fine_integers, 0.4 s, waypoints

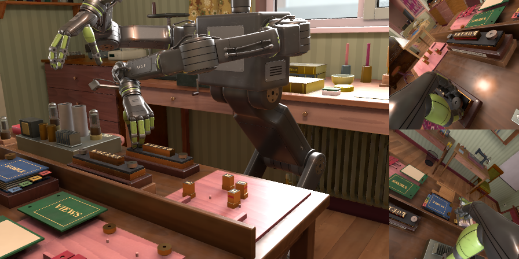R 562 -106 289, 0 0 -100, 100 0 0, 96, tips 15 -12 123, 21 106 124, 4 106 125, -13 107 122, -28 104 102. L 441 -44 49, 0 2 -100, -30 -95 -2, 20, tips 16 -28 125, 24 -63 126, 6 -62 126, -10 -40 66, -21 -39 59. Base. Camera 1055 902 375, -65 -72 -25, -74 67 -3
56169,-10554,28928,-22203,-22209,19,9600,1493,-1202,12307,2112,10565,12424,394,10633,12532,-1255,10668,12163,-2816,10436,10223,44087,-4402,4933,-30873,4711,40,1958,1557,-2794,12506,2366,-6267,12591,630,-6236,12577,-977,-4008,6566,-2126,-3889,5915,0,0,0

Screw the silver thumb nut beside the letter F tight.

56229,-10591,28887,-22199,-22201,21,9600,1492,-1200,12307,2112,10562,12425,393,10631,12533,-1256,10666,12164,-2816,10434,10224,44156,-4372,4660,-28046,14060,65,369,1572,-4281,12089,2270,-5780,12393,630,-5671,12331,-977,-4008,6266,-2026,-3889,5615,10,5,-2
